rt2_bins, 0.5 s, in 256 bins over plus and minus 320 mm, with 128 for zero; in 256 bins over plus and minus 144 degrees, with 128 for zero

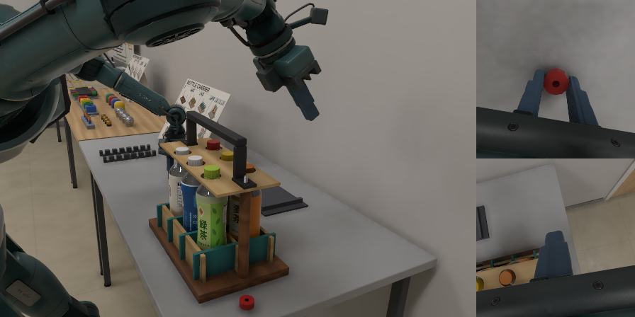R 527 -268 1114, 56 -6 -82, -3 -100 5, 0. L 492 373 760, -5 -4 -100, -51 86 -1, 29. Base. Camera 107 -806 1262, 44 83 -33, 89 -46 2

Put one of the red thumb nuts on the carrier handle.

0 128 128 128 128 128 128 254 128 128 144 128 128 128 255 128 128 128
